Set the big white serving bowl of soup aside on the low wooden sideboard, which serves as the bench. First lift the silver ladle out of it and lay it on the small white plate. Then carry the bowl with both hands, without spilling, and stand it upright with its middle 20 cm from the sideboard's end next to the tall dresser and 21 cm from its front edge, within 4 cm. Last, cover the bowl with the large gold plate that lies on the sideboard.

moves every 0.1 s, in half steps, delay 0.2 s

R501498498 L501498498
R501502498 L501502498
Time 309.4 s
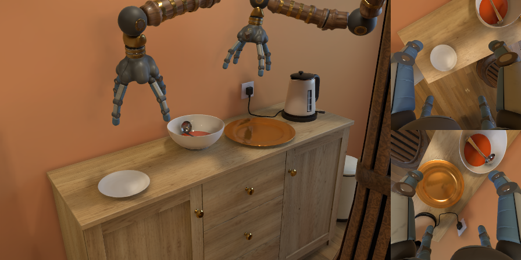C523 R553599662484599496460497592195t500390679i609500679m500609679r391500679e663551638 L451599544496597524560483578195t500610679i610500679m500390679r390500679e537505584

R502510497e495510504 L502512497e498512499
R501522496e495522504 L501524496e498526499
R499532497e495532504 L499532497e498536499
R501540498e496536502 L501540498e498540499
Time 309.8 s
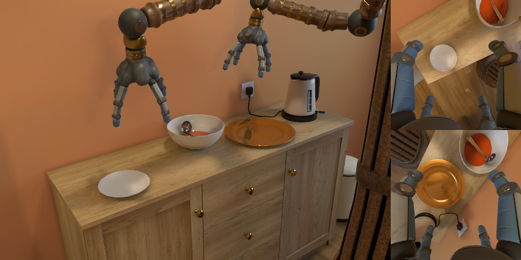C523 R553601662484599496460497592195t500390679i609500679m500609679r391500679e663552638 L452601544496597523560484578195t500610679i610500679m500390679r390500679e537506584

R501548498e496540499 L501548498e498544496
R501542498e494538501 L501544498e497542498
R501540496e495538504 L502540497e498542499
R502540497e495538504 L502540497e498542499
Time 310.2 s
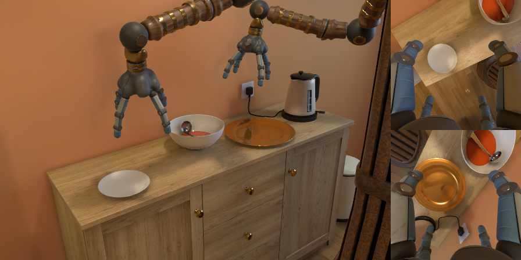C523 R553611662484599496460497592195t500390679i609500679m500609679r391500679e663560638 L451611544496597523560483578195t500610679i610500679m500390679r390500679e537515584

R501538498e495538504 L501540498e498542499
R501538498e495538504 L499540497e498542499
R501540498e495538504 L499540497e498542499
R501536498e495536504 L501536498e497538501
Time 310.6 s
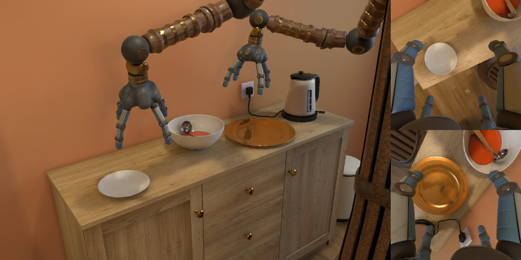C523 R553620662484599496460497592195t500390679i609500679m500609679r391500679e663569638 L452620544496597523560483578195t500610679i610500679m500390679r390500679e537524584

R499534497e495536504 L501536498e498538499
R501536496e495536504 L502536497e498540499
R502538497e495536504 L502536497e498540499
R501536498e495536504 L501538498e498538499
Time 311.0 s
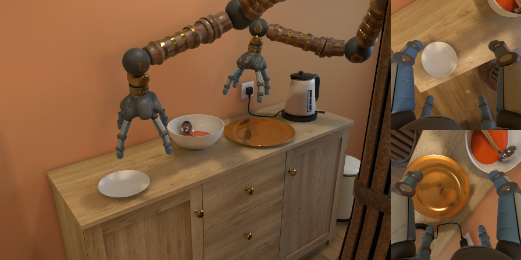C523 R553629662484599496460497592195t500390679i609500679m500609679r391500679e663578638 L451629544496597523560483578195t500610679i610500679m500390679r390500679e537533584

R501536498e495536504 L501538498e498538499
R501538498e495536504 L499538497e498540499
R501536498e495536504 L499536497e498540499
R501530498e495534507 L501530498e497536501
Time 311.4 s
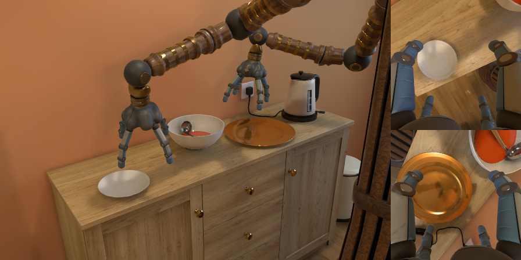C523 R553637662484599496460497592195t500390679i609500679m500609679r391500679e663587638 L452638544496597523560483578195t500610679i610500679m500390679r390500679e537542584

R501520498e494528508 L501520498e498528503
R501508498e495514507 L501510498
hold
R501498496
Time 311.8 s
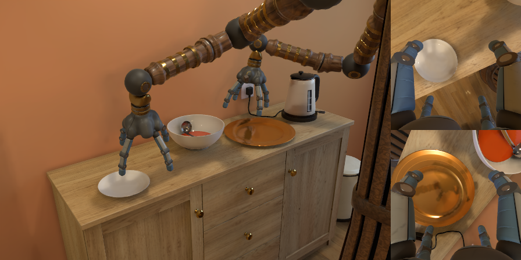C523 R553644662484599496460497592195t500390679i609500679m500609679r391500679e663595638 L451644544496597523560483578195t500610679i610500679m500390679r390500679e537550584

hold
hold
R501500498 L498500499500502500500t500498500i498500500m500502500r502500500
L494502501498506499500t500493500i493500500m500507500r507500500
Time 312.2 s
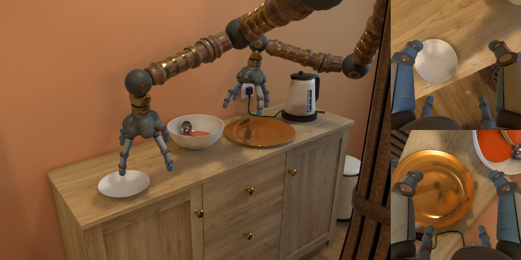C523 R553643662484599496460497592195t500390679i609500679m500609679r391500679e663596638 L451644544496597523560483578195t500610679i610500679m500390679r390500679e537550584

L489504502496512499500t500488500i488500500m500512500r512500500
L484506506496518499500t500489500i488500500m500512500r512500500
L480508508494524498500t500492500i489500500m500511500r511500500
L475510512492528497500t500495500i489500500m500511500r511500500
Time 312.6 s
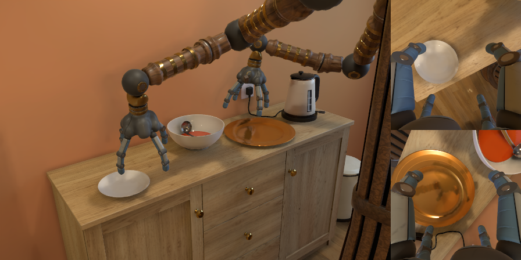C523 R553644662484599496460497592195t500390679i609500679m500609679r391500679e663596638 L450644545498598521565485574181t500600679i600500679m500400679r400500679e537551583

L471510514491530499500t500495500i489500500m500511500r511500500
L470512511491530499500t500494500i489500500m500511500r511500500
L472512512492530497500t500493500i489500500m500511500r511500500
L472510512494532498500t500492500i489500500m500512500r512500500
